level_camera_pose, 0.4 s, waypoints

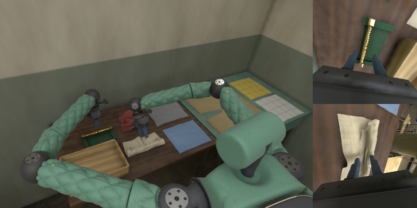R -1 1003 952, 31 87 -38, 69 -48 -54, 30. L -308 967 1002, 0 100 0, 49 0 -87, 44. Camera 1073, 5 62 79, 100 -7 0
R500751488531587462569452446030 L423742500500600500549500413044

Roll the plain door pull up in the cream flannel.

R502749496525595481593471476030
